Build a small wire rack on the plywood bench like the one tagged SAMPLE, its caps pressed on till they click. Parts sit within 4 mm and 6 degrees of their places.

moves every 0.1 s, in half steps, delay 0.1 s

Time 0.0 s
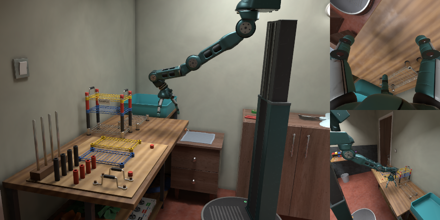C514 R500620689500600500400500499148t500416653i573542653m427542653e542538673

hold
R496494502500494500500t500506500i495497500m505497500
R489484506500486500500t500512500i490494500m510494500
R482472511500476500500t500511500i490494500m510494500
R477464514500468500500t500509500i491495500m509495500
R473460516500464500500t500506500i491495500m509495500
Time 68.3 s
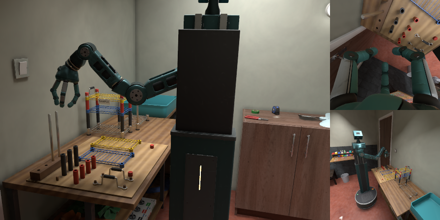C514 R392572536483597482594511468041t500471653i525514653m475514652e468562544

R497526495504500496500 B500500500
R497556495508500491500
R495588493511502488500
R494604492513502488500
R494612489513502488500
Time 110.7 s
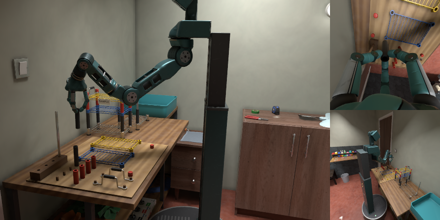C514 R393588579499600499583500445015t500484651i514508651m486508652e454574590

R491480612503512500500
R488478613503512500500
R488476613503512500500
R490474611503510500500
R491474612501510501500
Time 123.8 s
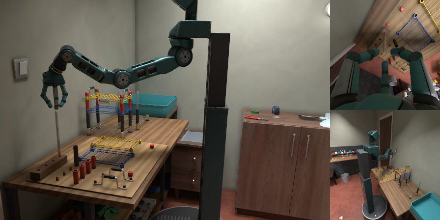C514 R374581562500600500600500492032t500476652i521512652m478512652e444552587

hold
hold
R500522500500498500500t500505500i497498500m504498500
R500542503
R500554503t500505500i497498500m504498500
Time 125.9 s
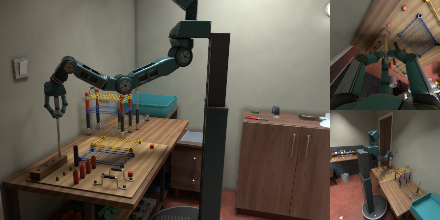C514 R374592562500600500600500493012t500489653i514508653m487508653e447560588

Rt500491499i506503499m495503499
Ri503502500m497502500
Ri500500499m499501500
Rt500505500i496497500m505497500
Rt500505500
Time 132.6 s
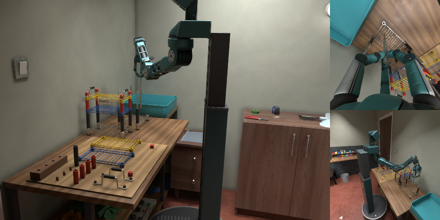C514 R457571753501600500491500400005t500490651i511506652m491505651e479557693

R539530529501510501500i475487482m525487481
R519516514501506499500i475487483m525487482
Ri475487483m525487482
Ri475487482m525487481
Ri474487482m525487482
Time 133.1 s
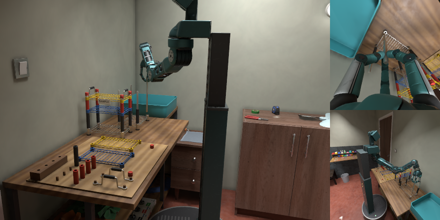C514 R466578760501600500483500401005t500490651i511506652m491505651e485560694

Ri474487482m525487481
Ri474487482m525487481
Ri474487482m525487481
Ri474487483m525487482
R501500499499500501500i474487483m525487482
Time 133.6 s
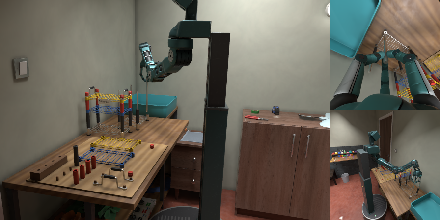C514 R466578759501600500483500401005t500490651i511506652m491505651e484560694

Ri474488482m525487481
R500498500i474487482m525487482
Ri474488482m525487482
R500500500i474488482m525488482
R504508496i474488482m525488482
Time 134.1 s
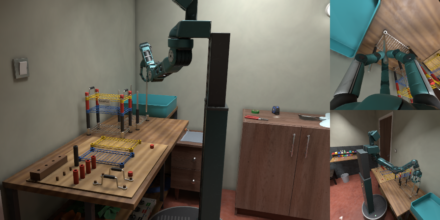C514 R466578759500600499483499401005t500490652i511506652m491505651e485560694

R508514494i474488482m525488482
R508514494i474488482m525488482
R507510495i474488482m525488482
R504510498i474488482m525488482
R501510499i474488482m525488482
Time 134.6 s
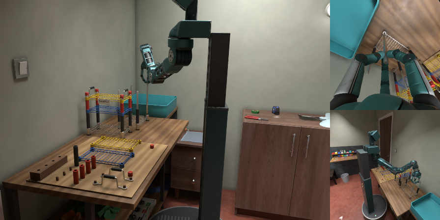C514 R467581758500600500483500401005t500490652i511506652m491505651e486563693

R500512500i474488482m525488482
R500512500i474488482m525488482
R500512500i474488482m525488482
R501510499i474488482m525488482
R501506499i474488482m525488482
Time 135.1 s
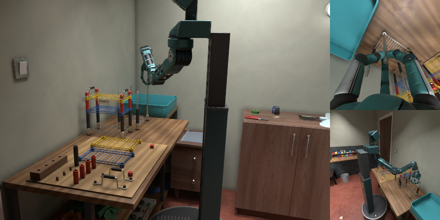C514 R467584758500600499483499401005t500490651i511506652m491505651e486565693

R500502500i474488482m525488482
Ri474488482m525488482
Ri474488482m525488482
R500502500t500516490i476489484m523489484
R500518500t500514492i479491487m520491487
R499536501t500512494i482493489m518493489
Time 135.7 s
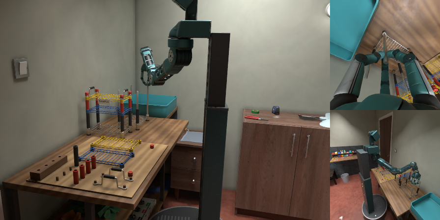C514 R467585758500600500483500401005t500490651i511506652m491505651e486566692

R497542503499500499500t500510495i483494491m516494491
R497536503t500509495i485495492m515494492
R499520501t500509495i486495492m514495492
Rt500508496i486495493m513495493
Ri487496493m513496493
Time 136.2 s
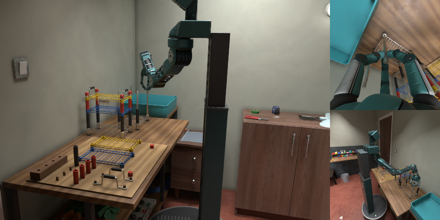C514 R467593759501600499483499401006t500490652i511507652m490505652e487569691

R500502500t500507496i487496493m512496493
Rt500505497i490497495m509497495
Rt500502499i497499499m503499499
R500496500t500499500i501500500m500500501
R500478500t500499500m499501500
R500456500t500498500i501501500m499501500
R499436499t500498500i502501500m498501499
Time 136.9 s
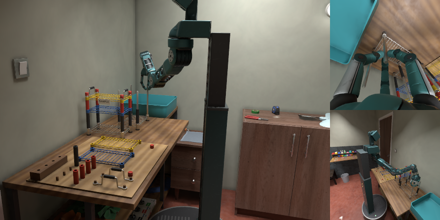C514 R467591759501600499483499401010t500488652i513508652m489507653e486567692

R495430493t500494500i505503500m495503500
R480434480500496500500t500489500i509505500m490506500
R464442463501494499500t500486500i511506500m488507500
R441456443501490499500i507504500m491505500
R426468429503488497500
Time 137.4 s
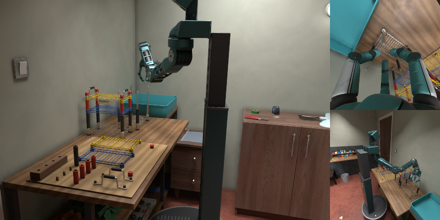C514 R463576755501600499485500401030t500477652i521512652m480511652e482561693

R420480421501486496500
R420486418501486496500
R420492421501488496500
R420496421501488496500
R420498421503486497500
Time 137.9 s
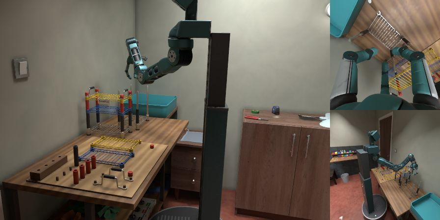C514 R444570735504600502497502400040t500471652i524514652m475514652e468563683

R419500420503484497500
R419500420503486497500
R420502418501486496500
R424504417501486496500
R428506415503486497500
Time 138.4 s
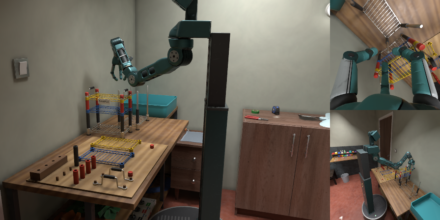C514 R421570712507600505511505401040t500471652i524514652m475514652e453563665

R435510410503484500500
R442516406503484500500
R452524401503484500500
R460528400503484503500
R467532399502484504500
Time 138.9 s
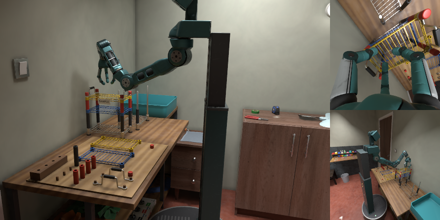C514 R407573690507599509524507403040t500471652i524514652m475514652e447567651

R472534395502484504500
R478534395502484504500
R481534395500484503500
R487536395499484501500
R489538394499484501500
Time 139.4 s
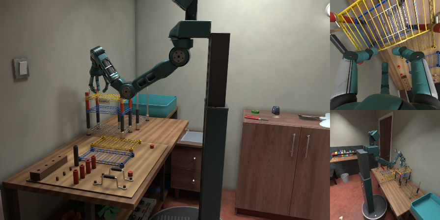C514 R400582663502599512537510408040t500471652i524514652m475514652e448576633

R492540394499484501500
R494540396497486500500
R498540397494486500500
R499538395494486500500
R499538395496486499500
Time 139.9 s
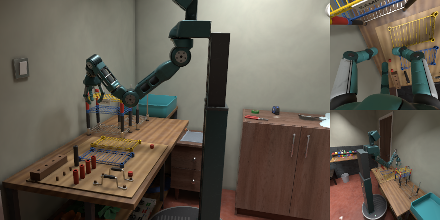C514 R398592635500599511550509414040t500471652i524514652m475514652e453583618

R498538394496488499500
R497538395494488500500
R497538395494486500500
R495538394496484499500
R495536394496486499500
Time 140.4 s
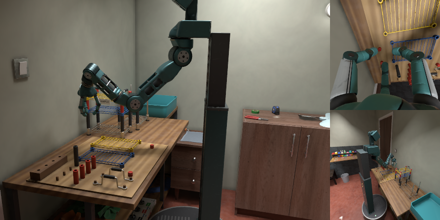C514 R398602607499600507560506420040t500471652i524514652m475514652e459586605

R495536394496486499500
R495536394494486500500
R495534394494486500500
R495534397496486499500
R494534398496486499500
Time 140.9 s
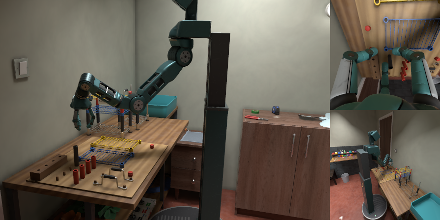C514 R396613577500600503571503429040t500471652i524514652m475514652e462582590

R494532404494486500500
R495526424496488502500
R497520446497492500500
R498510472
hold
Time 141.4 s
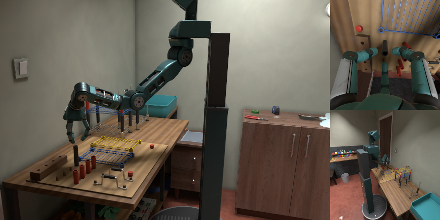C514 R396620557500600501577500436040t500471652i524514652m475514652e461577583

hold
hold
hold
hold
R499516501t500504500i496498500m504498500
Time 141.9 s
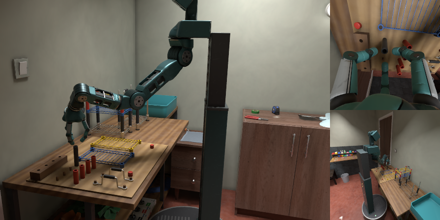C514 R396620556500600500577500436040t500471652i524514652m475514652e461577582

R499532501499500501500
R499540501t500504500i496498500m504498500
R500536500t500504500i496498500m504498500
R500526500t500504500i496498500m504498500
R500514500t500504500i496498500m504498500
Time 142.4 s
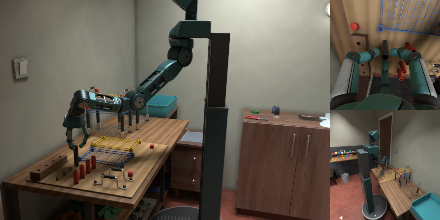C514 R395628556500600500577500436029t500477652i520511652m480511652e462579583

Rt500504500i496498500m504498500
Rt500504500i496498500m504498500
Rt500504500i496498500m504498500
Rt500504500i496497500m504498500
Rt500501500i498499499m501499499
Rt500504498i494496496m506496496
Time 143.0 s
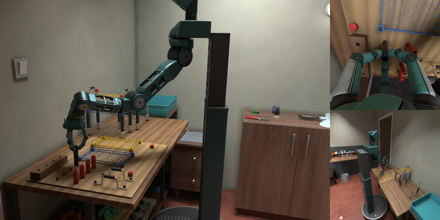C514 R395629556499600500577500437018t500483653i515508653m485509653e462579583

R500496500t500508495i489493493m511493493
R501476501t500510495i487492493m513492493
R501452501
R500434503
R499426510
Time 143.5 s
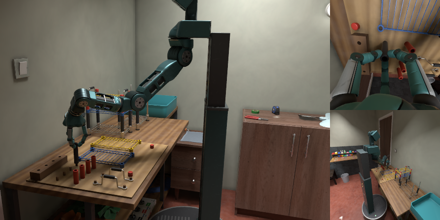C514 R395624556499600500577500436015t500483652i513508652m487508651e462579583

R496422534500504500500
R494422558501506499500
R491430580501506499500
R490438593500506500500
R490446601500508500500
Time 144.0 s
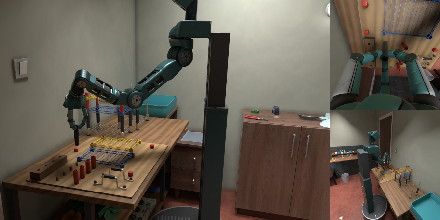C514 R394605567499600500575501434015t500483652i513507652m487508651e458576586

R489450603501508499500
R486452603501508499500
R486454603501508499500
R488458604501508499500
R487458606503508500500
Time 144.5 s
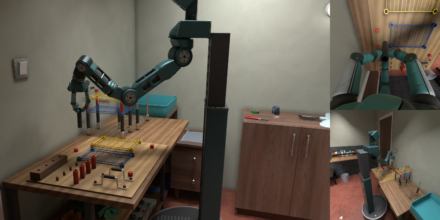C514 R391592594500600500570500429015t500483652i513507652m487508651e452576599

R485458604501508501500t500510495i489492493m511493494
R485458604501508501500
R487458606503508500500
R489456605503508500500
R492456605503508500500i489492493m511492494
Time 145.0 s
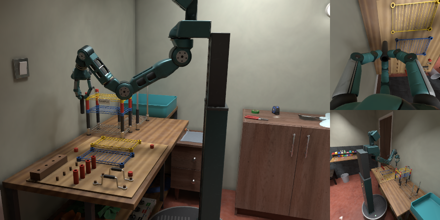C514 R387581621500600501565501424015t500483652i513507652m487508651e444570613

R496456604501508501500i489492493m511492494
R501454605501510501500i489492493m511492494
R506454604503510500500i489492494m511492494
R510456603503510500500i489492494m511492494
R515460604503512500500i489492494m511492494
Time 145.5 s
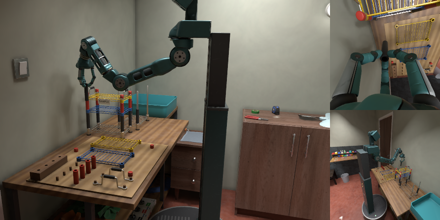C514 R386569649500600503559502419015t500483652i513507652m487508652e440562629

R523468606501514501500i489492493m510492494
R533480607501514501500i489492493m510492494
R540490605500514500500i489492493m510492494
R546494605500516500500i489492494m510492494
R551496602500518500500i489492494m510492494
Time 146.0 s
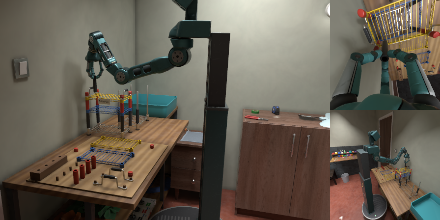C514 R393562677500600503548503413015t500483652i513507652m487508652e441556647

R557496599499518501500i489492494m510492494
R560496596499520501500i489492493m510492494
R562496595499520501500i489492493m510492494
R568496592500520500500i489491493m510491494
R571496589499522499500i489492494m510491494
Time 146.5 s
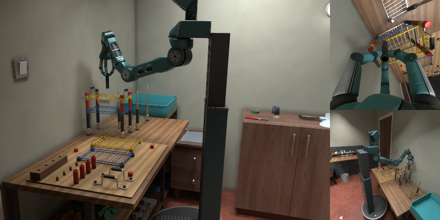C514 R407561703499600502533502406015t500483652i513507652m487508652e448556664

R575498585499522499500i490492494m510491494
R578500580500522500500i490492494m510491494
R582500576500520500500i489491494m510491494
R585500576500522500500i489491494m510491494
R587502574500522500500i490491493m510491494
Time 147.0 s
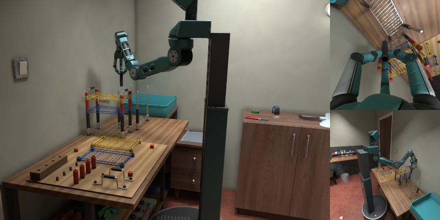C514 R427561725500600501514501401015t500483652i513508652m487508652e459555679

R587504574500520500500i489491493m510491494
R587504574500520500500i490491493m510491494
R587502574500520500500i490491494m510491494
R584502571500520500500i490491494m510491494
R578502566500518500500i490491494m510491494
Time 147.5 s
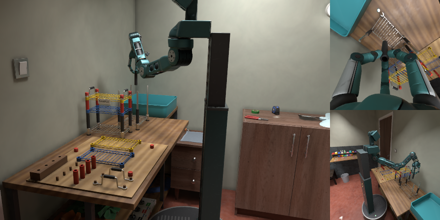C514 R450561745500600500495500400015t500483652i513507652m487508652e473553691

R563502553501516499500i490491493m510491494
R543502538501512499500i490491493m510491494
R522500520i490491493m510491494
R506500505i490491494m510491494
Ri490491494m510491494
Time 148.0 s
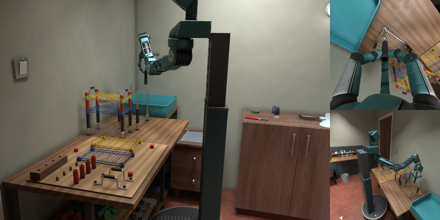C514 R464562758500600500483500401015t500483652i513507651m487508652e482550697

Ri490491494m510491494
Ri490491494m510491494
Ri490491494m509491494
Ri490491494m509491494
Rt500511495i490491494m509491494
Ri490491494m509491494
Ri490491494m509491494
R501500501i490491494m509491494
R509502502i490491494m509491494
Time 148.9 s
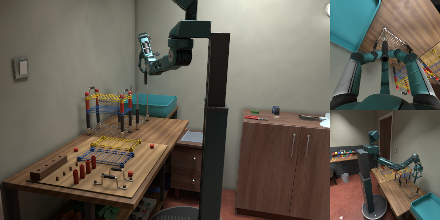C514 R464562757500600500483500401015t500484652i513508652m487508652e482550697

R516504506501500501500i490491494m509491494
R516506506i490491494m509491494
R512506505i490491494m509491494
R507508501i490491494m509490494
R503512500i490491494m509490494
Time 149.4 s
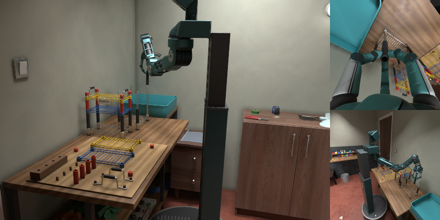C514 R467563759500600501483501401015t500484652i513508652m487508652e484551697

R500516500i490491494m509490494
R500516500i490491494m509490494
Ri491491494m509490494
R500502500i491491494m509490494
Ri491491494m509490494
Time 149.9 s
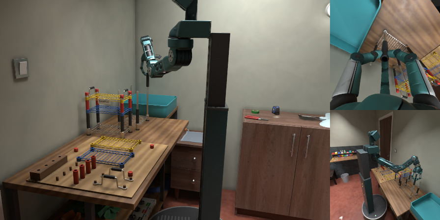C514 R467567759500600501483501401015t500484652i513508652m487508652e484554697

Ri491491494m509490494
R500504500t500509496i492492495m508491495
R500524500503500500500t500508496i494493496m506493496
R499546499t500507497i495494497m504494497
R499564499501500499500t500506498i496494498m503494498
R500570500i497495498m503495498
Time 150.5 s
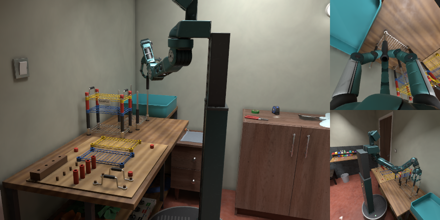C514 R467573759500600502483502401015t500483652i513508652m486508652e485558695

R501572499t500505498i497495498m503495498
R501570499501500501500i497495498m503495498
R501562499506500508500i497495498m503496498
R503552497514500515500i498496498m502496498
R504544496520500523500i498496498m502496498
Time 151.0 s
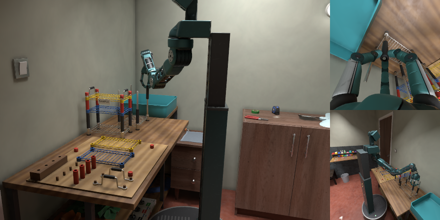C514 R467591759497600505483504402016t500483652i514508652m486508652e487570690

R505538494523500528500t500504498i498496499m503496499
R508536494524500530500i498496499m503496499
R507538495524500530500i498496499m503496498
R504540496524500530500t500504498i499497499m502497498
R504540496524500530500t500503498i499498499m502497498
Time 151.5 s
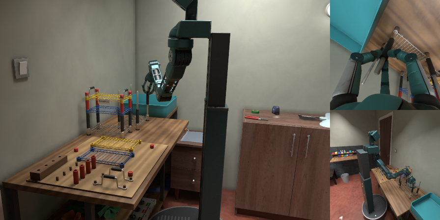C514 R468601758472593525480520404017t500482652i513508652m486508652e497588678

R504540496526500528500i500498500m502497498
R504544496524500527500t500505498i500498501m502496499
R503554497517500520500i499498500m502496499
R501560499509500511500i498497499m502496499
R500558500i497496499m503496498
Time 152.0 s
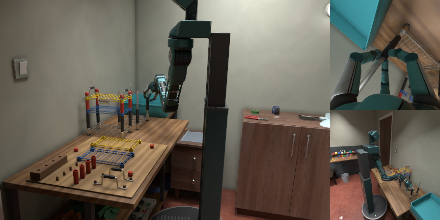C514 R469612758454579541474532409020t500481653i515509653m485509653e506602662

R500550500t500505498i497496499m503496498
R500530500i497496499m503496498
Ri497496498m503496498
Ri497497499m503496498
Ri497496499m504496498
